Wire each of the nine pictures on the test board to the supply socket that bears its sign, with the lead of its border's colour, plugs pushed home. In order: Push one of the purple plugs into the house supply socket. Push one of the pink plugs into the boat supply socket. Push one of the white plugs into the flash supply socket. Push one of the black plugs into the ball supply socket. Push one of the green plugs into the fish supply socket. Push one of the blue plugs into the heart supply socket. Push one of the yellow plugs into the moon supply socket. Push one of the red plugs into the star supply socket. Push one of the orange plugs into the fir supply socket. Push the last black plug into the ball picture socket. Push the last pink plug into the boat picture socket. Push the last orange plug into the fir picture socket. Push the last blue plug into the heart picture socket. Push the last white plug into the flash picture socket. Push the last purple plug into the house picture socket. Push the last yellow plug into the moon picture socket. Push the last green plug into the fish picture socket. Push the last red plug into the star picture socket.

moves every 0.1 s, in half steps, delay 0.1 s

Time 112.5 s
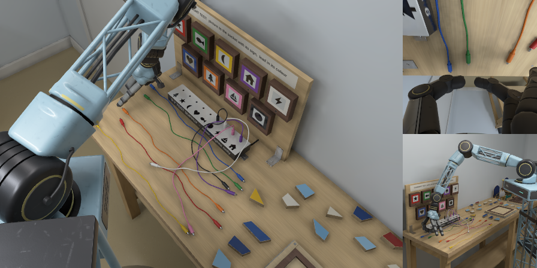C553 R442768521475594524423495436017t500479658i530624657m500519660r470625657e485610442

R506512494500498500500
R513526487500496500500
R522542478498492501500
R525550476498490501500
R520550480500492500500
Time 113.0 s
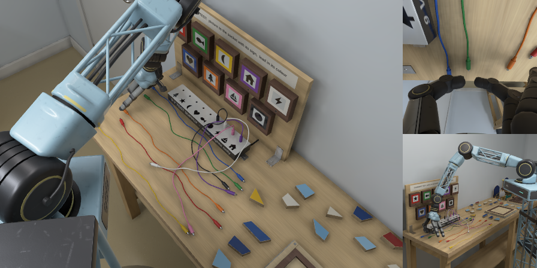C553 R445774519474594522426495433017t500479658i530624657m500519660r470625657e490617440

R511542488
R504530495500498500500
R502522499
hold
